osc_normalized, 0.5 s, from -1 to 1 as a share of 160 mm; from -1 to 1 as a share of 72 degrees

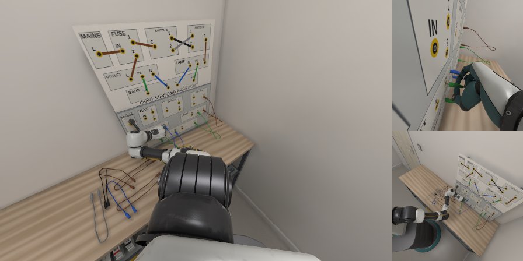R 296 -678 151, 12 -56 -82, -80 -55 25, 1, tips 18 35 106, 20 55 108, 6 45 63, -10 42 56, -22 42 51. Base. Head -84 43. Camera -2 -88 750, 8 -73 -68, -99 -10 0

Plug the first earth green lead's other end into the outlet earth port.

[0.008, -0.007, -0.003, 0.000, 0.000, 0.000, 0.99, 0.006, 0.063, -0.039, 0.012, -0.050, -0.039, 0.000, 0.000, 0.000, 0.000, 0.000, 0.000, 0.000, 0.000, 0.000, 0.000, 0.000, 0.000, 0.000, 0.000]
